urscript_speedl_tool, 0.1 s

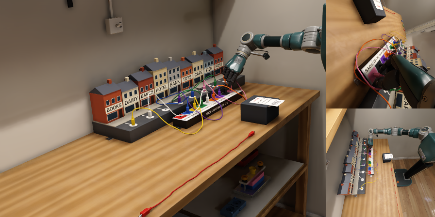R 281 485 1708, -35 91 20, -45 2 -89, 9, tips 15 30 125, 15 64 126, 7 44 74, -10 40 66, -21 40 59. Base. Camera 550, -3 32 95, 100 8 0

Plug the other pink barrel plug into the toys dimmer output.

speedl(in_tool([0.000, 0.000, 0.000, 0.00, 0.00, 0.00]), a=5)
rq_move(237)
set_thumb([0.001, 0.023, 0.000])
set_index([0.000, -0.017, 0.000])
set_middle([0.000, 0.000, 0.000])
set_ring([0.000, 0.000, 0.000])
set_little([0.000, 0.000, 0.000])
set_base([0.000, 0.000, 0.00])
